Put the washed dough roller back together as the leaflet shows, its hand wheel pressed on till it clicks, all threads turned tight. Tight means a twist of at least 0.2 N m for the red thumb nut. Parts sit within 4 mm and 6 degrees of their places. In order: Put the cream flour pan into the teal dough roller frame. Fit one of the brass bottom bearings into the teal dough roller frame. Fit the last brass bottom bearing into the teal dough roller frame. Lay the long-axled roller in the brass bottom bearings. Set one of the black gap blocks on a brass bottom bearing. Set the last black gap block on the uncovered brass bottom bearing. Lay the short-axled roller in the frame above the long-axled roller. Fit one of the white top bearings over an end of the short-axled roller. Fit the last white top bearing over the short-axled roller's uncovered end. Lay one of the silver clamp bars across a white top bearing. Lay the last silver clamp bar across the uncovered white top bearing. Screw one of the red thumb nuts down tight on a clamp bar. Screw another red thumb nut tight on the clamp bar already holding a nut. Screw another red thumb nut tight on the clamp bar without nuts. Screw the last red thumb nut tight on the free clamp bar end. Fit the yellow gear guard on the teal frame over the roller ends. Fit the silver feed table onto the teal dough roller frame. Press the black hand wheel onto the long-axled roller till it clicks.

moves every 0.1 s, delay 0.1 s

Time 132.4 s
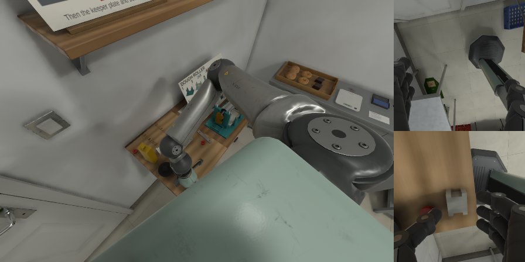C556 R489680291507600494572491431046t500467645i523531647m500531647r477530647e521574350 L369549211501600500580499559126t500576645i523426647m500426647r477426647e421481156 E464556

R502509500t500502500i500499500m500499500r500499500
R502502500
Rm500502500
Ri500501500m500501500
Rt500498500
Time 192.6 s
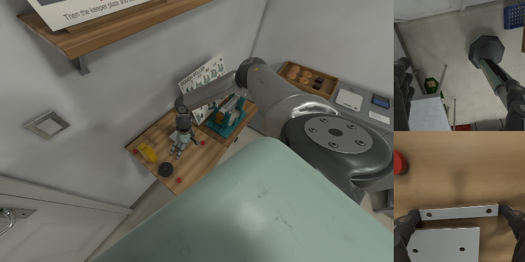C556 R483687350499600501440500420109t500436645i523603629m500562646r477603629e546573354 L369548211501600500580499559126t500576645i523426647m500426647r477426647e421481156 E464556

Rt500503500m500494500
Rt500499500m500497501
Rt500506502i500497502m500488502r500497502
Rt500513502i500494505m500479502r500494505
Rt500518502i500494505m500473501r500494505
R501500500i500494505m500474501r500494505
Rt500518502i500494505m500472501r500494505
Ri500493505r500493505
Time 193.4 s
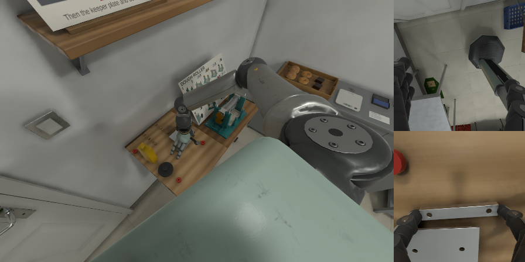C556 R483687350499600501440500420104t500438645i523597634m500560646r477597634e546573354 L369548211501600500580499559126t500576645i523426647m500426647r477426647e421481156 E464556

Ri500493504r500493504
Ri500493504r500493504
Ri500493504r500493504
R501499499i500493504r500493504
Ri500493504r500493504
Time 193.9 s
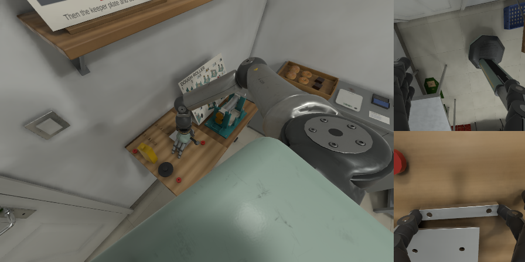C556 R483687350499600501440500420104t500438645i523587640m500560646r477587641e546573354 L369548211501600500580499559126t500576645i523426647m500426647r477426647e421481156 E464556

R501498500i500493503r500494503
R501496500
R501492499
R502482499
R504473501500501500500
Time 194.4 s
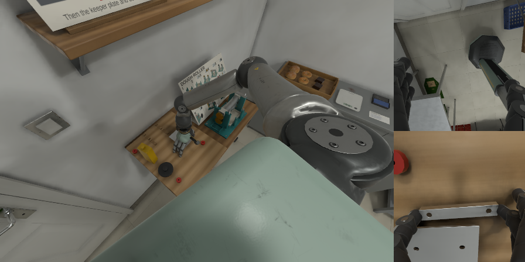C557 R483685349499600501440500420104t500437645i523578645m500559647r477579645e546572354 L369548211501600500580499559126t500576645i523426647m500426647r477426647e421481156 E464556

R511470507500503500500e514482503
R518470512500507500500e521481502
R520477513500515500500e522487500
R520483513500522500500e519491499
R522484515499525500500
